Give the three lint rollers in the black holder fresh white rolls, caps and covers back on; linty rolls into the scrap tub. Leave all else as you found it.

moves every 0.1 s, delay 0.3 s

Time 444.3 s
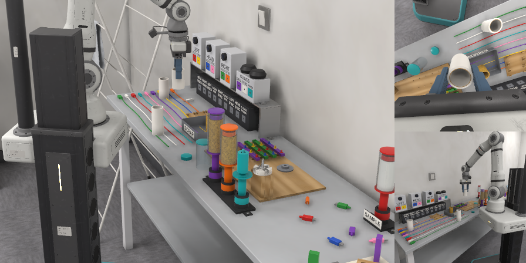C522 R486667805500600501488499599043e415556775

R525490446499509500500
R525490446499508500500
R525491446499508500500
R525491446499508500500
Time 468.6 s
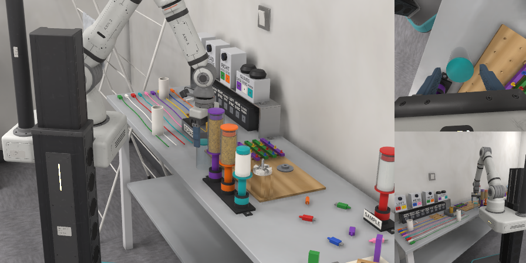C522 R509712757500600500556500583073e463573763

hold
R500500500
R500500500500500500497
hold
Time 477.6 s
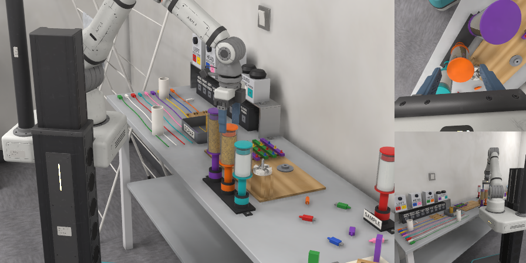C522 R527678706500600501548499587073e457574744

hold
R500500500
hold
hold
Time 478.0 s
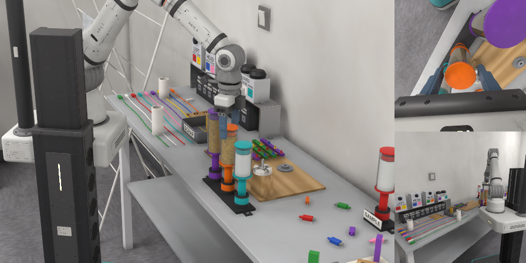C522 R528682706500600500548500587065e458575743

R500500500500500500497
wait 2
R500495500
R500489500
R500477500
R500468500
R500461500
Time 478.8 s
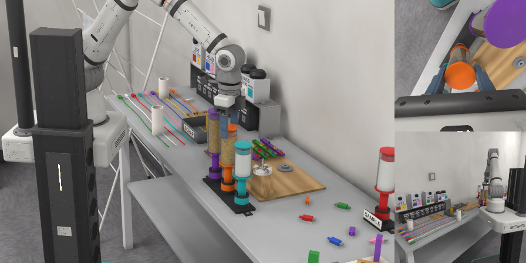C522 R528682706500600500548500587052e458575743

R500459500
R500459500
R500463500
R500472500
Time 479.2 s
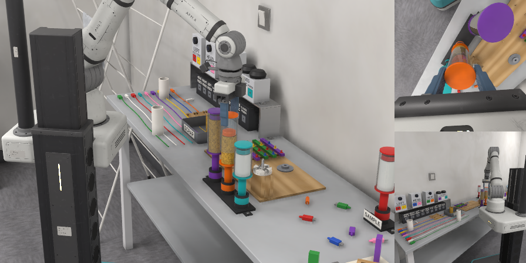C522 R527671706501600500549500587052e454571746

R501482500
R501491500
hold
hold
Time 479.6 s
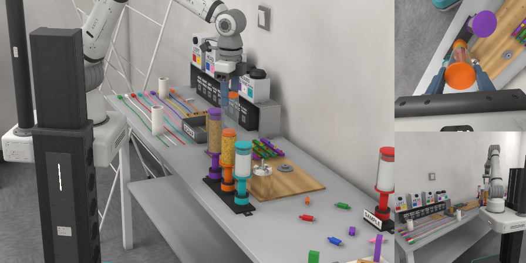C522 R527656706500600500549500587052e450569748

hold
R500495501
R499487503
R497475509
R494468517
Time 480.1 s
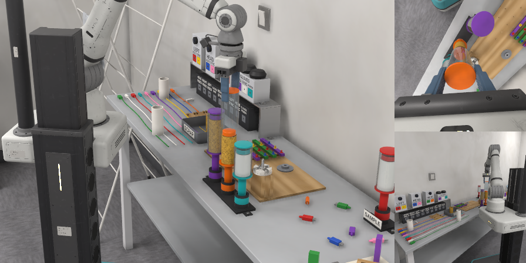C522 R528654706500600500549500587052e449568748

R490469531
R486477543
R483487551501500501500
R482496553
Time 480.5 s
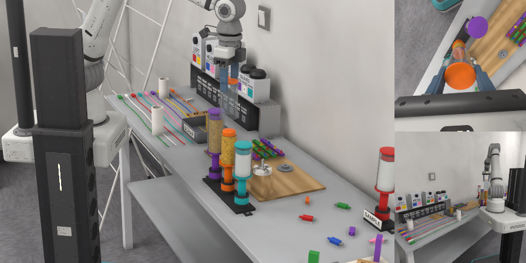C522 R526646709500600500549500587052e446566751

R482506553
R482514552
R484524547500500500500
R486533541
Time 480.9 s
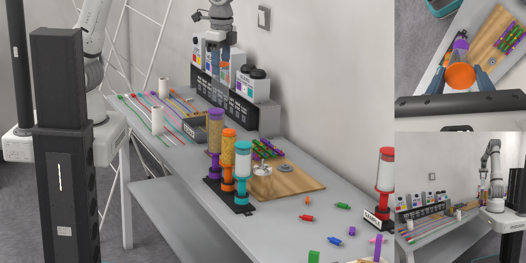C522 R520640727500600500549500587052e436561760

R488543533
R490548527
R493552520
R495553515
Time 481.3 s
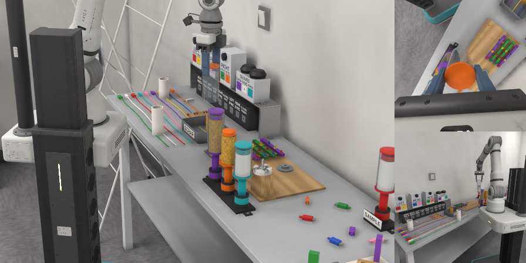C522 R513649746500600499549500587052e428558767

R496555510
R497555507
R498556504
R499556502
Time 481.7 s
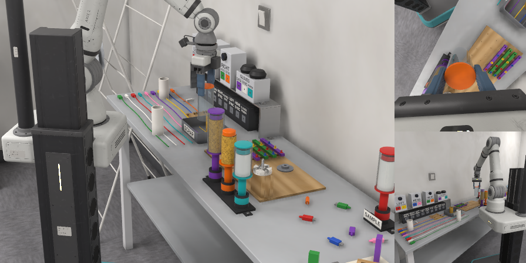C522 R510669755500600500548500588052e433560767

R499553501
R500548500
R500537500
R500526500
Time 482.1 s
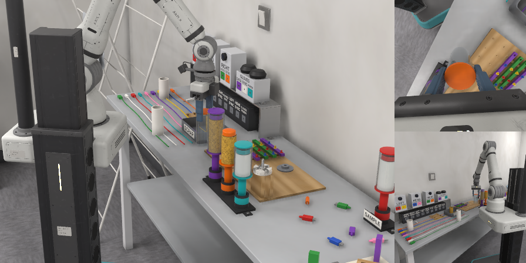C522 R509692757500600500548500587052e447565766

R500517500
R499512500500500500514
R500506500
hold
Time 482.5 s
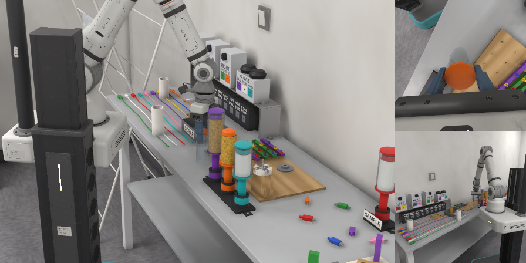C522 R509708757500600500548500588052e459571764

hold
hold
hold
hold
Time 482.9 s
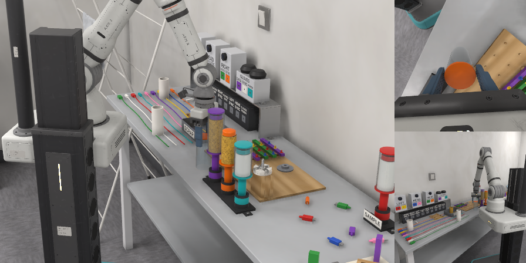C522 R509711757500600500548500588063e462573763

hold
R500494500
R500486500500500500494
R500473500
R500461500
R501450498
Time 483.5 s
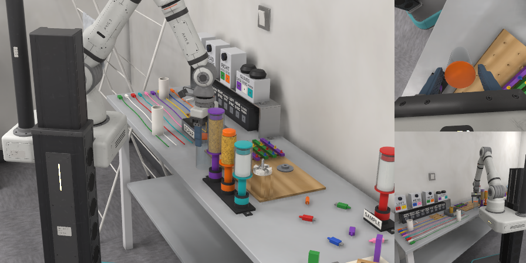C522 R509709757500600500548500588066e461572763

R502445497
R503444493
R505446488
R507449479
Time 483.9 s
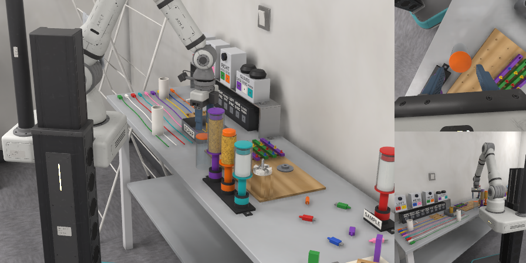C522 R509693757500600500548500588060e450566765

R510453472
R513462463
R516473455
R518486449
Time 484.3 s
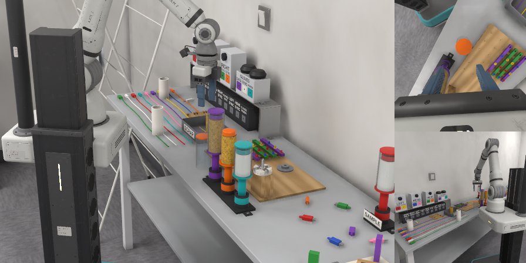C522 R511672751500600500548500587060e437561766

R519496447
R518505447
R518510447
R516514451
